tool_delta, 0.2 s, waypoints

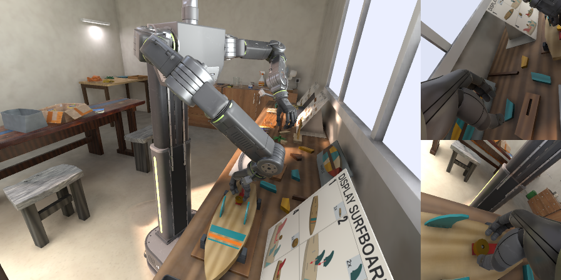R 109 436 568, 1 100 0, -55 1 83, 34, tips 12 16 104, 20 63 106, 5 63 106, -8 33 56, -18 33 50. L 326 287 867, 0 100 0, -41 0 91, 30, tips 12 -17 104, 17 -60 105, 3 -61 105, -11 -61 102, -23 -63 92. Base. Camera 517, 1 39 92, 100 -2 0

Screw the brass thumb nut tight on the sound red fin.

R499499500500501432500t500499500m500500500r500500500l500500499 L500500500t499500500r500500500l500500500 B500500500
